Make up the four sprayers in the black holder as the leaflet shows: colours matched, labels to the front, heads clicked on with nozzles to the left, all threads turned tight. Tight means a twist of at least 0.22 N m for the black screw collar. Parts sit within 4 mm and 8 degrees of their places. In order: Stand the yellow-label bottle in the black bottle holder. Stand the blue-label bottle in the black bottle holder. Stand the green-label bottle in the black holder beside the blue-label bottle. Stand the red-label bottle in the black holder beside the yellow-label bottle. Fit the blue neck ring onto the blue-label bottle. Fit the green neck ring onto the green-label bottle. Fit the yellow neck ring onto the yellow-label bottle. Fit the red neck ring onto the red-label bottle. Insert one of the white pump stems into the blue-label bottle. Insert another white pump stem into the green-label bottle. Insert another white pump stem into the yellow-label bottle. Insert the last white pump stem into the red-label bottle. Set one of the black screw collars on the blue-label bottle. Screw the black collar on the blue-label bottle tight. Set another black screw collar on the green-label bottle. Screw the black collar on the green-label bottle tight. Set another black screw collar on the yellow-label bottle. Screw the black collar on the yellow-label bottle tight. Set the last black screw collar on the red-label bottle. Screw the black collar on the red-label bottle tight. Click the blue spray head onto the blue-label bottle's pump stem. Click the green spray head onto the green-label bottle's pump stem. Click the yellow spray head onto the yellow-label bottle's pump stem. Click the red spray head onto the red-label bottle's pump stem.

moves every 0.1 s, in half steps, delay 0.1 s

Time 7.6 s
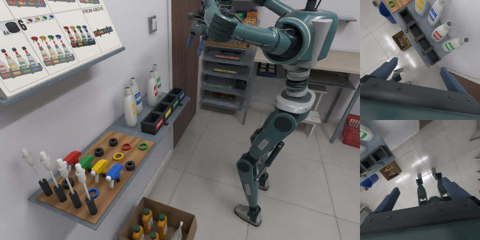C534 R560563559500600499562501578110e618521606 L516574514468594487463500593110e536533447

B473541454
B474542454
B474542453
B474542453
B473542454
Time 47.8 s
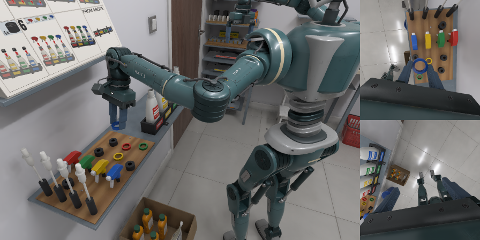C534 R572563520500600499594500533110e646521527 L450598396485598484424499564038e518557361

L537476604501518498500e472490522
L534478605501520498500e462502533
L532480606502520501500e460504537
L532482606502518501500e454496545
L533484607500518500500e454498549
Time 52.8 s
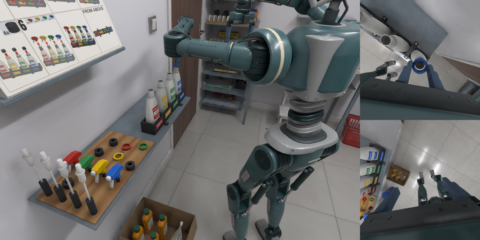C534 R572563520500600499594501533110e646521527 L496598532479598499493500600038e496551459

L498512499500498500500
hold
hold
L500500500
L500494500
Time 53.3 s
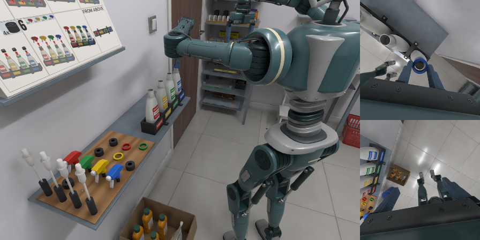C534 R572563520500600499594501533110e646521527 L496599532479598499492500600038e496551459

L500492500
hold
hold
hold
L500508500
L498514499500502500500
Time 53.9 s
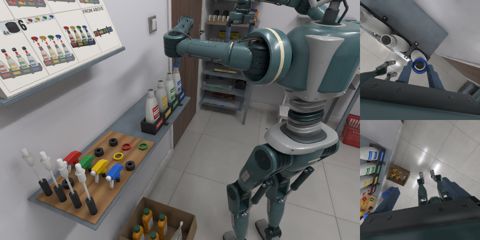C534 R572563520500600499594501533110e646521527 L496598532479598499492500600038e496551459

L499512497
hold
L500506500
hold
L500502500
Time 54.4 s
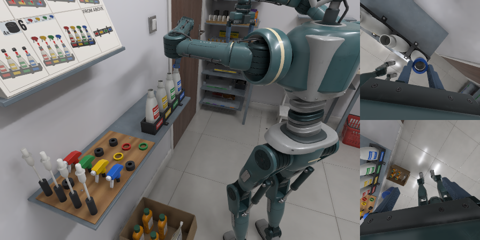C534 R572563520500600499594501533110e646521527 L496599532479598499493499600038e496551458

L500482500
L500456500
L502438501498500499500
L502440501
L501464503497498501500
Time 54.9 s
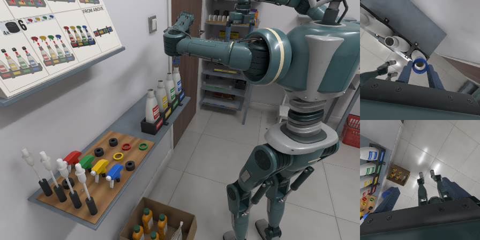C534 R572563520500600499594501533110e646521527 L496592532479598499493500600038e496549459

L499490502
L499502502498500499500
hold
L500502500500500500500
hold
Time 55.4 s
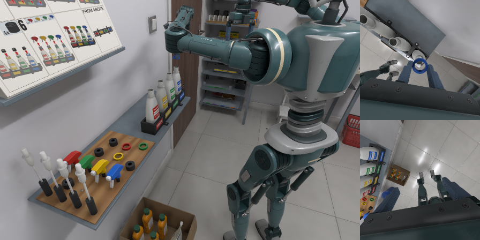C534 R572563520500600499594501533110e646521527 L496587532480598497492502600038e497547461

hold
hold
hold
L501518498500500496500
L501536498500500491500e495510491
L498550499502500492500
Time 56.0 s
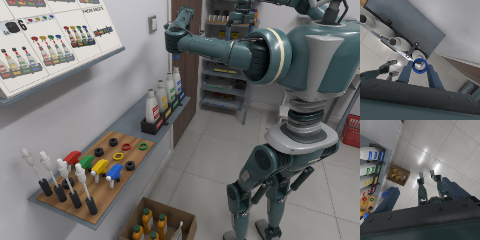C534 R572563520500600499594501533110e646521527 L497589532480598497492501600038e497547460

L498548499503500495500
L500540500
L500528500
hold
L500504500
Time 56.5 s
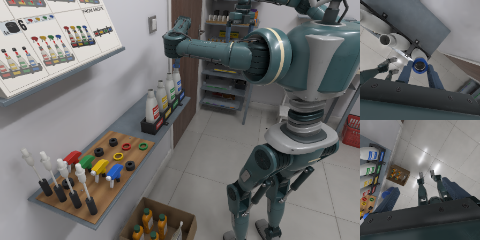C534 R572563520500600499594501533110e646521527 L496600532485599498492501600038e496552459

hold
hold
L499514502498500499500
L499528502
L500532500
L500522500500502500500
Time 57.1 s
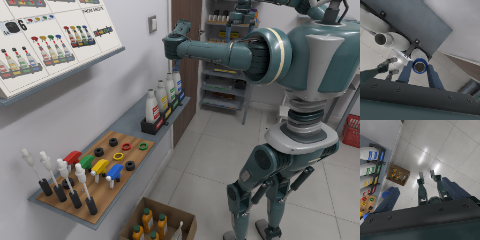C534 R572563521500600499594501533110e646521527 L496604532485599497492502600038e496553459

L500512500
hold
hold
hold
L500504500500500500516
hold
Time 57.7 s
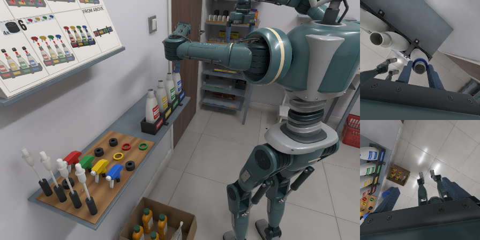C534 R572563520500600499594501533110e646520527 L496606532485599497493501600038e496554459

hold
hold
hold
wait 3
L500476500
L499454497500500500503
